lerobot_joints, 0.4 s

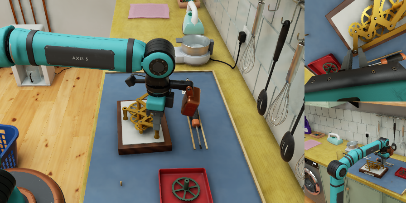R joints 5 4 90 0 86 7, 697 -51 104, 0 0 -100, 20 98 0, 17. Camera 654 -714 694, 3 79 -61, 100 -4 1
{"j1.pos": 4.5, "j2.pos": 3.9, "j3.pos": 89.8, "j4.pos": -0.1, "j5.pos": 86.4, "j6.pos": 7.2, "grip.pos": 16}

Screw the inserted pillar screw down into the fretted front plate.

{"j1.pos": 4.6, "j2.pos": 4.0, "j3.pos": 89.6, "j4.pos": 0.0, "j5.pos": 86.6, "j6.pos": -53.2, "grip.pos": 16}
